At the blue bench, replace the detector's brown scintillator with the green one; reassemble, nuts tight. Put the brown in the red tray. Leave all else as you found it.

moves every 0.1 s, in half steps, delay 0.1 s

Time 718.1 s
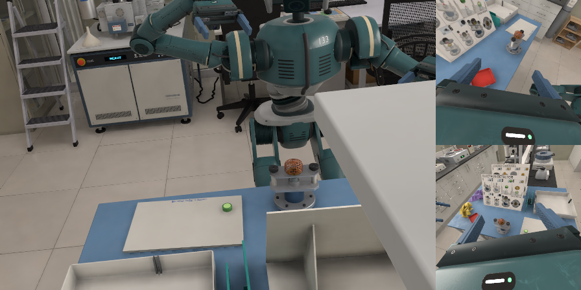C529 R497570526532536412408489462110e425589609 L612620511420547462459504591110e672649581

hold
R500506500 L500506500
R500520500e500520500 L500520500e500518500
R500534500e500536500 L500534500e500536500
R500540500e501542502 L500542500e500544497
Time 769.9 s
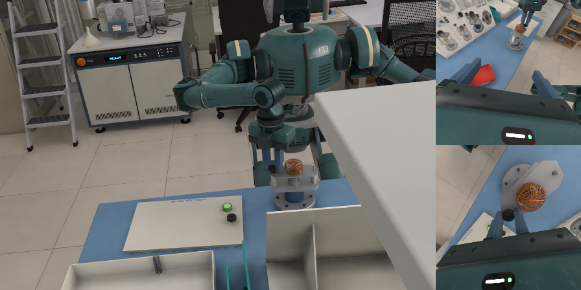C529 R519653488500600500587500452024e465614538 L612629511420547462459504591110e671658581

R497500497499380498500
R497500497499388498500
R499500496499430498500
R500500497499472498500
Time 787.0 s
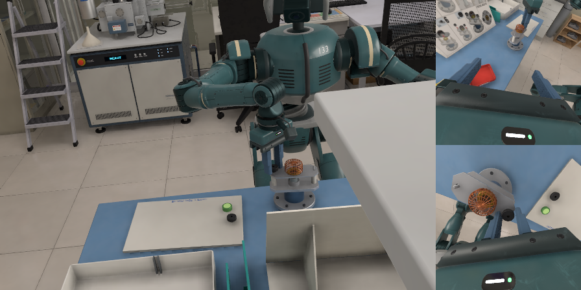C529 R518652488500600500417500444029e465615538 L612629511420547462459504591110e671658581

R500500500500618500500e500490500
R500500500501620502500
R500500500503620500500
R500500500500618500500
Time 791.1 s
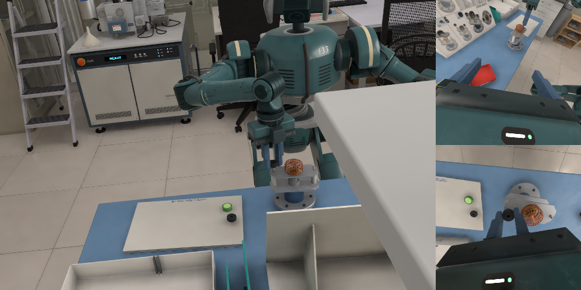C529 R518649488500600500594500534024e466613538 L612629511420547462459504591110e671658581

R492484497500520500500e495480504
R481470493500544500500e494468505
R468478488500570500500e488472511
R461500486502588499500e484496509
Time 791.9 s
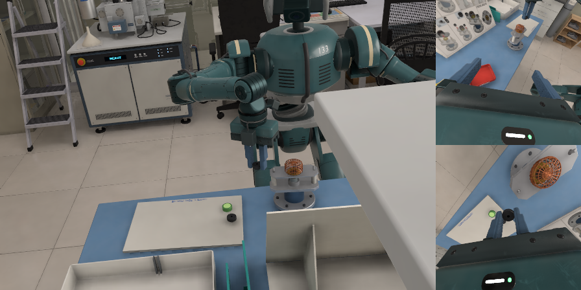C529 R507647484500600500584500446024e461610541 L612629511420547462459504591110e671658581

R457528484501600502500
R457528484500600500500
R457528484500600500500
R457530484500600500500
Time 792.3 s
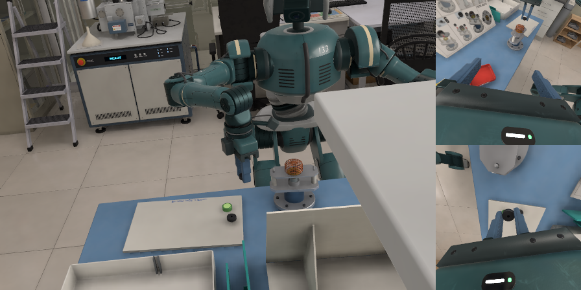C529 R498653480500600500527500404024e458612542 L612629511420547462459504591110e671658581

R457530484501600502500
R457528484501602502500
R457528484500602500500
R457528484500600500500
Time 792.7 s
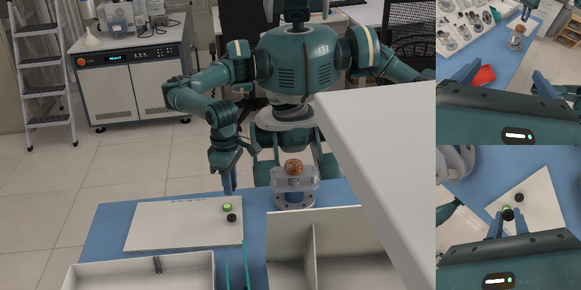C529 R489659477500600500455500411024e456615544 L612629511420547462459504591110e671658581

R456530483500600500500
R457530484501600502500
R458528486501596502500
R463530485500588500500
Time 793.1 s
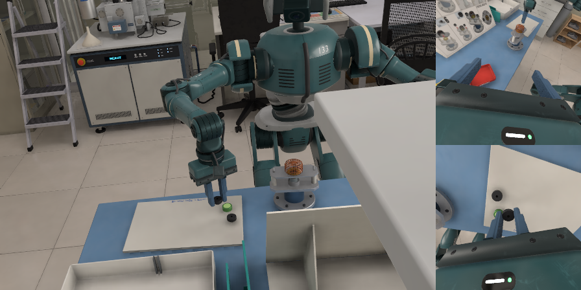C529 R479665474500600500407500463024e454617544 L612629511420547462459504591110e671658581

R475540490500560500500
R488546495500530500500
R496542498500510500500
R497528500500504500514
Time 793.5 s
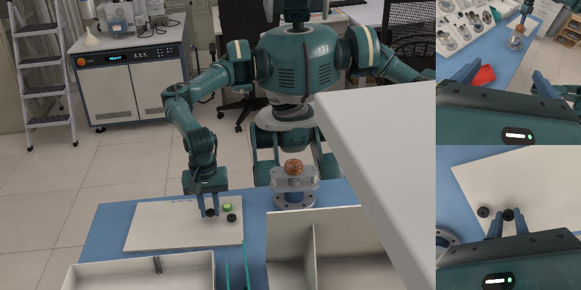C529 R475673472500600500400500500024e454621545 L612629511420547462459504591110e671658581

R500514500500500500511
R501504502
hold
hold
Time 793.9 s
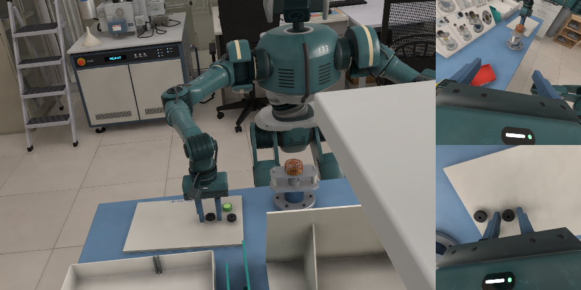C529 R475676472500600500400500500035e454622545 L612629511420547462459504591110e671658581

hold
R511468504494500500500e490480506 Le500502500
R525436507487500498500
R550422518476496497500
R569426525468496496525
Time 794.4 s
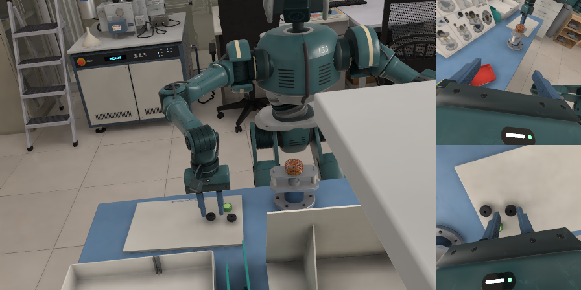C529 R477670473501600496400501500035e452619546 L612629511420547462459504591110e671658581

R577428528463496498500
R580428528462496496500
R580432528462494496500
R580438528462494496500
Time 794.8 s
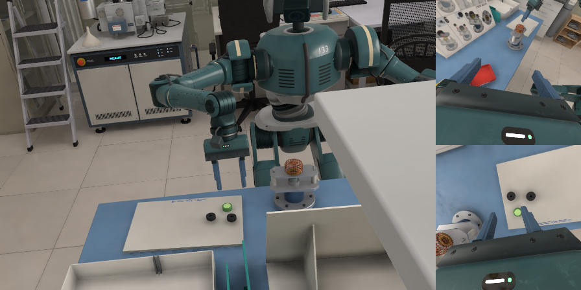C529 R493654478503595470400502496057e444615553 L612629511420547462459504591110e671658581

R580454528462494496500
R579470529463496498500
R579482529462496499500
R580490528462496499500e514500485
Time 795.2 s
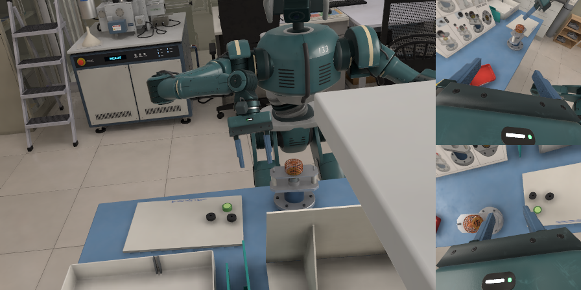C529 R509644484507583445400503492060e443613554 L612629511420547462459504591110e671658581

R577496528463496498500e520502480
R571498526466496498500e529502475
R554500522475498498500
R537498515482498497500
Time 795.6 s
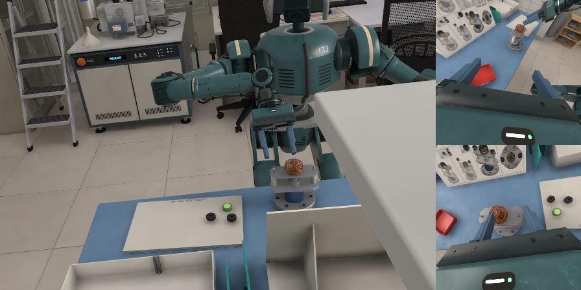C529 R526642490509565425401501488060e448614550 L612629511420547462459504591110e671658581

R519500507
R507502502497500500500
R500500500498500501500
hold
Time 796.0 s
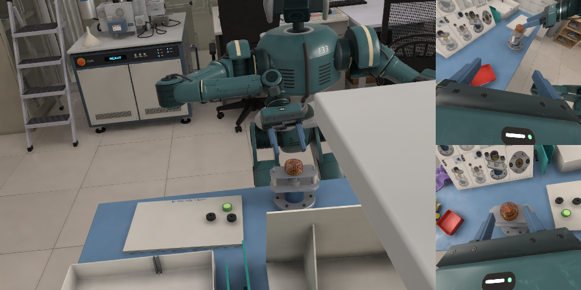C529 R531642492511559420401501488060e451615547 L612629511420547462459504591110e671658581

hold
hold
hold
R503506479
R507514459501500502500
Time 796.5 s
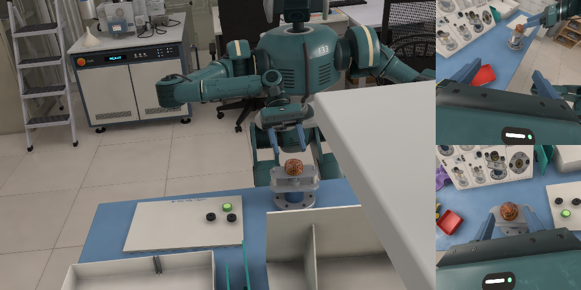C529 R531642492510558419401500487060e451615547 L612629511420547462459504591110e671658581

R508528461
R506536476
R501534489
R500526494
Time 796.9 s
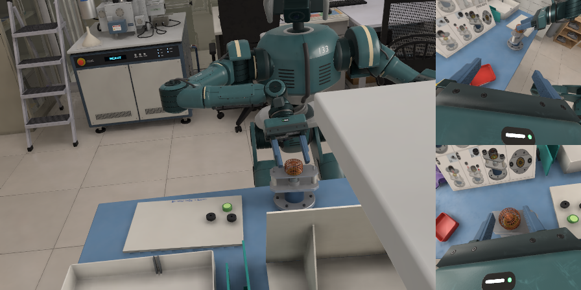C529 R532648485510559420401500487060e453617545 L612629511420547462459504591110e671658581

hold
R500504500
hold
R500500500500500500481
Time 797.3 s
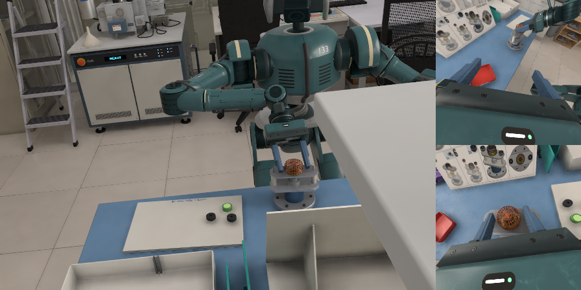C529 R532651484510559420401500487060e453619545 L612629511420547462459504591110e671658581

hold
hold
hold
hold
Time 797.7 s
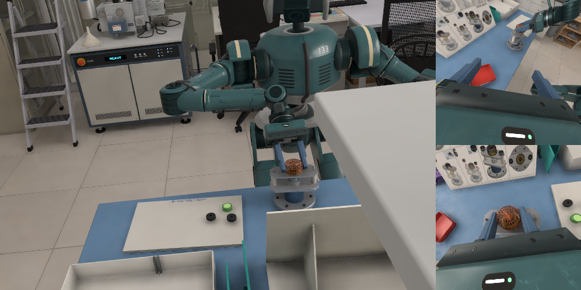C529 R532651484510559420401500487046e453619545 L612629511420547462459504591110e671658581

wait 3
R500486500
R499472498
R492462497500502500500
R479464492500504500500e489476509
R448476477500508500500
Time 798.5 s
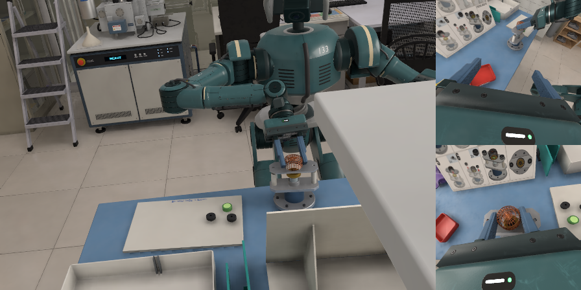C529 R532646484510559420401500488046e453617545 L612629511420547462459504591110e671658581

R419490465500512500500
R402500461500514500500
R399502461500514500500
R402506461500514500500e462504539
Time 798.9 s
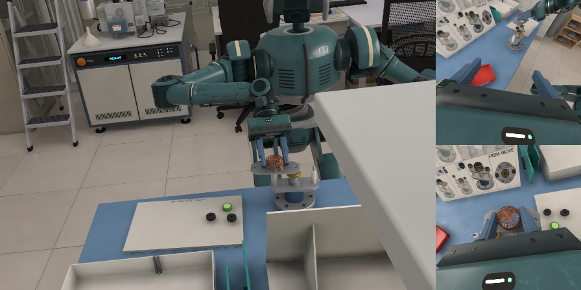C529 R517643478504559420400500495046e445616552 L612629511420547462459504591110e671658581

R405516461500514500500e466506535
R409532463500514500500e475510530
R410546464500514500500
R413552464500514500500
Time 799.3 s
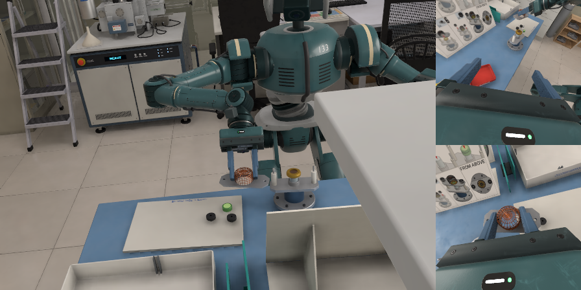C529 R496647470496560420400500505046e438618559 L612629511420547462459504591110e671658581

R414550466497514500500
R413554467498512501500
R416554467500512500500
R430552471500510500500
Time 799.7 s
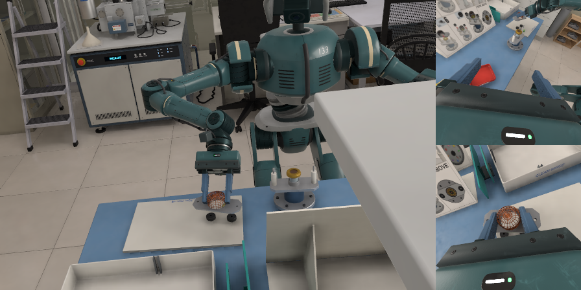C529 R478658462488559420401500515046e435622563 L612629511420547462459504591110e671658581

R448550479497508500500e498510504
R472546490
R490538498500502500500
R501526502
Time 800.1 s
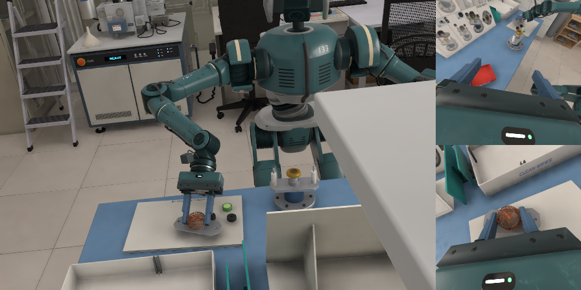C529 R466669458484558420402500520046e435625564 L612629511420547462459504591110e671657581

hold
hold
hold
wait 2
R500502500
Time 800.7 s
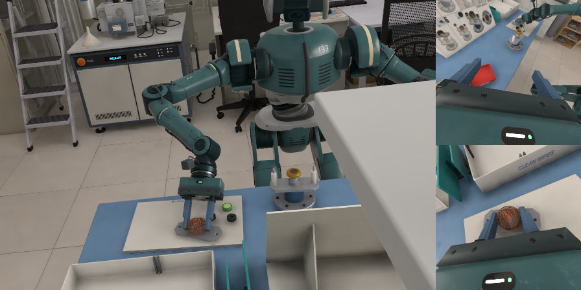C529 R466672458483559421402500521046e435626564 L612629511420547462459504591110e671658581

R500506500
R500510500
R500512500
R500500500
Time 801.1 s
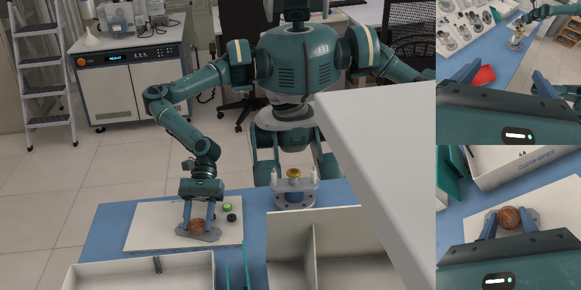C529 R466673458483559421402500521046e435627564 L612629511420547462459504591110e671658581

hold
hold
hold
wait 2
R500500500500500500514
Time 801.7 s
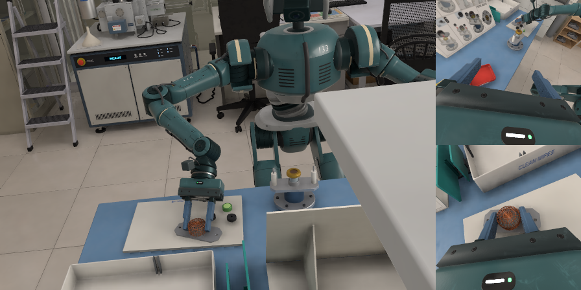C529 R466673458483559421402500521046e435627564 L612629511420547462459504591110e671658581

R500500500500500500511
hold
hold
R501492502
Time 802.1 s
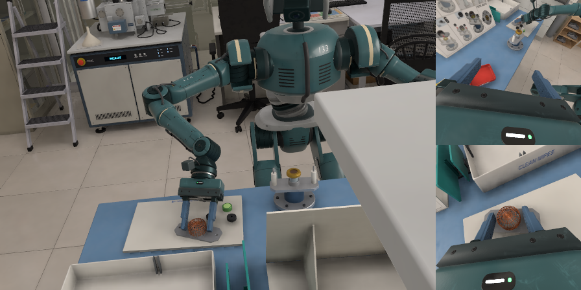C529 R466673458483559421402500521057e435627564 L612629511420547462459504591110e671658581

R505462503
R516434510500498500500
R547432523500492500500
R575444538502488499494
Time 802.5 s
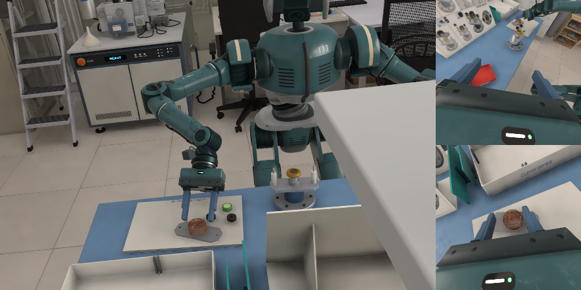C529 R469664459484559421402500520057e435625564 L612629511420547462459504591110e671658581

R590452546502488499500
R593454549500486500500e508482488
R596456549500486500500e511478482
R593456549500486500500
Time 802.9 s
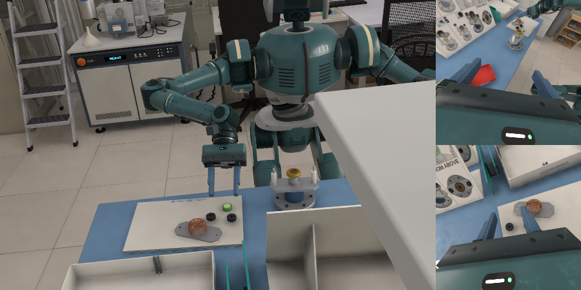C529 R488653469492559420400500510051e435622563 L612629511420547462459504591110e671658581

R595460548500486500500
R596464549500486500500
R597474551500486500500
R599484552500486500500e535488461
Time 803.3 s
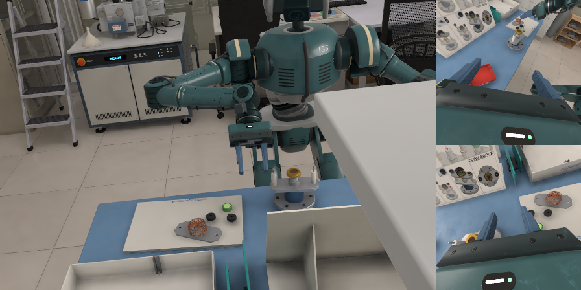C529 R508645479500559419400500500051e439618558 L612629511420547462459504591110e671658582

R596490549500486500500e541486459
R588492546500486500500e545488461
R567494534500490500500
R545498524500492500500
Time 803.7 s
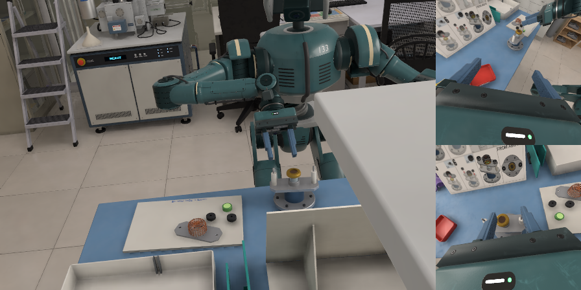C529 R527643489508558419401500490051e448616550 L612629511420547462459504591110e671657582

R523500512
hold
hold
hold
hold
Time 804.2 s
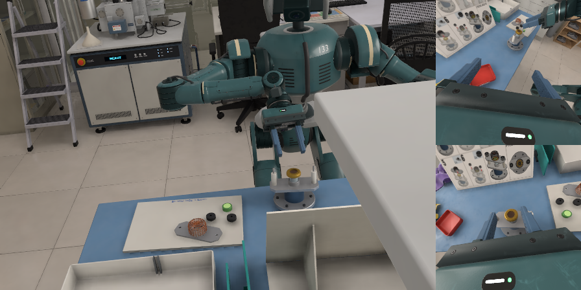C529 R531643491510558419401500487051e451616547 L612629511420547462459504591110e671658582

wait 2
R501518486 Le502504493
R502534472
R504542468
R503536476
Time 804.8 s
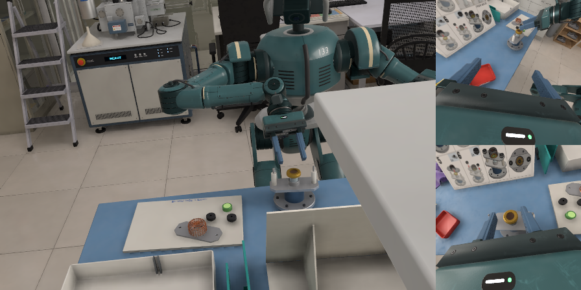C529 R532647488510559420401500488051e452619546 L612629511420547462459504591110e672658581

R502532487
R500522494
hold
R500504500
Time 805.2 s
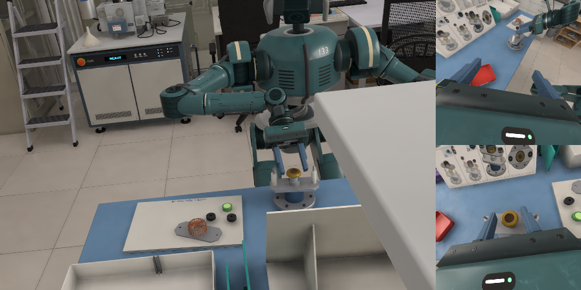C529 R532653485510559420401500487051e453622545 L612629511420547462459504591110e672658581

hold
R500500500500500500482
hold
hold
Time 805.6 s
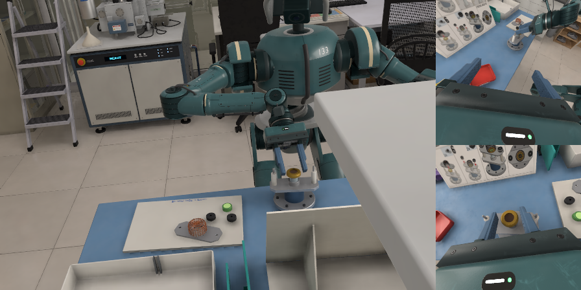C529 R532653485510558420401500487042e453622545 L612629511420547462459504591110e672658581

hold
hold
hold
R500484500
R494466500
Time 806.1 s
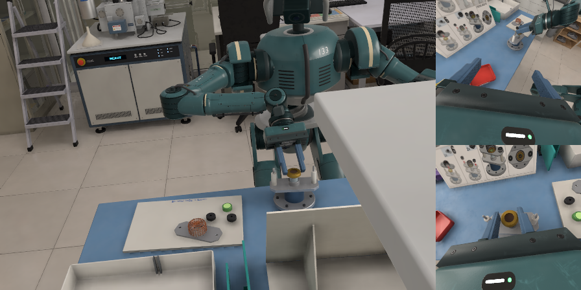C529 R532653485510559420401500487037e453622545 L612629511420547462459504591110e672658581

R472456501502504499500
R442458500502510499500e463474530
R412472500500516500500
R394490500501518502500
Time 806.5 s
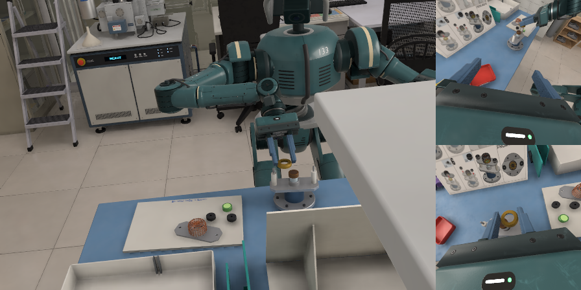C529 R524645485507559419400501492037e449618549 L612629511420547462459504591110e672658581

R387510501501518502500
R387524501500520500500
R392540501500518500500
R397552500500518500500e457514564
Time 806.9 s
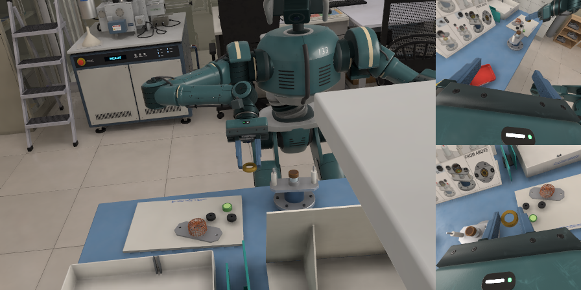C529 R500647485496559419400501506037e437620561 L612629511420547462459504591110e672658581

R399558500500518500500e463510561
R401558502498518501500
R403558502498516501500
R413556501500514500500
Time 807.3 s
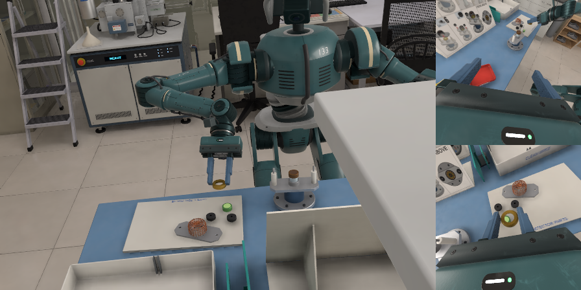C529 R479660486485559420402500518037e429623575 L612629511420547462459504591110e672658581

R442556500500510500500
R472554501
R491544502
R498530501500502500515
